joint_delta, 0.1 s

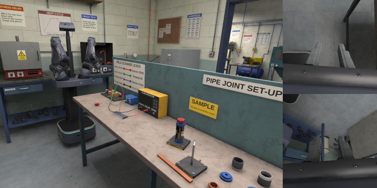R joints -41 31 -42 101 -20 79 145, 374 -258 1032, -35 -35 -87, 72 -70 -1, 34. L joints -41 19 -28 117 -45 66 124, 380 260 1034, 4 50 -86, 100 -8 0, 34. Torso joints 540. Base. Camera 2393 -648 1401, -76 59 -28, 60 80 3

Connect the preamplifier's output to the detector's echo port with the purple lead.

R499500500500500500501500 L501500500500500499499500 B500552500
